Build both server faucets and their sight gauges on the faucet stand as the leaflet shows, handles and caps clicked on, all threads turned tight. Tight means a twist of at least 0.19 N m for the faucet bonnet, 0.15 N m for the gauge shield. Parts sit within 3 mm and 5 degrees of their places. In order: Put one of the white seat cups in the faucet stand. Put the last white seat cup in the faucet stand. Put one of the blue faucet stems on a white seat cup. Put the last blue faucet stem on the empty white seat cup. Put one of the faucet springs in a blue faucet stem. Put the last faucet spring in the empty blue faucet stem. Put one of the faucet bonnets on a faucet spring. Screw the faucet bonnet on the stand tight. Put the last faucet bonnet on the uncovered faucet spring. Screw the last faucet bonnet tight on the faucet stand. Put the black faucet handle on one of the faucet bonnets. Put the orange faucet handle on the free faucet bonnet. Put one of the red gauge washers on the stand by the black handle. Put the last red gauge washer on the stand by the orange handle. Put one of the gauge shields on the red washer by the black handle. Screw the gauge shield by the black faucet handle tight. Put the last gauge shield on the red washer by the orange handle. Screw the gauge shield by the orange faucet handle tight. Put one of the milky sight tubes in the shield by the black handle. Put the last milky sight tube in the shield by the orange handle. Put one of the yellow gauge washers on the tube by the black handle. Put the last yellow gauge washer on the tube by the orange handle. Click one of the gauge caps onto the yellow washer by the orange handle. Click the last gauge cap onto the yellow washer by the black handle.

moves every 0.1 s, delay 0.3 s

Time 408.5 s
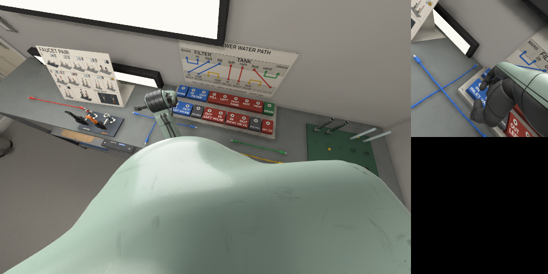C565 R460654358498600501503500600014t522533629i524580630m508552590r487549579e487657272

R576501488499524499500
R576501486499524498500
R575502484499524498500
R575503482500524498500
R575503481500525498500
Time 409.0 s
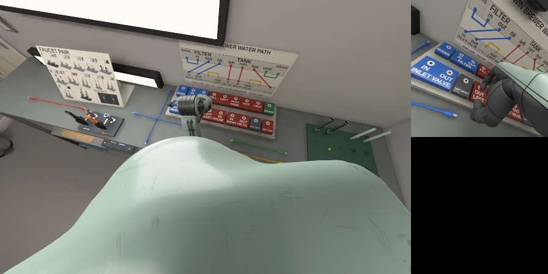C565 R501655352498600501545500589014t522533629i524580630m508552590r487549579e497659264

R575503479499525499500
R574504478499525499500
R573505476500526498500
R573505474500526498500
R572505472499526498500
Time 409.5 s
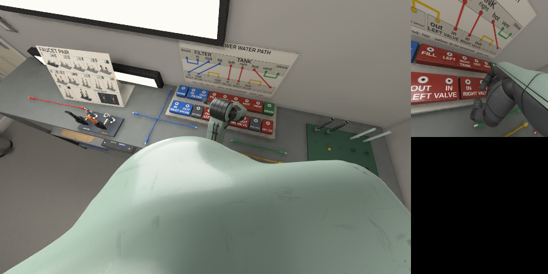C565 R542656341498600500580501560014t522533629i524580630m508552590r487549579e503660261

R571506470499526498500
R570507468499526499500
R570508467499527499500
R569508465500527498500
R568508464500527498500
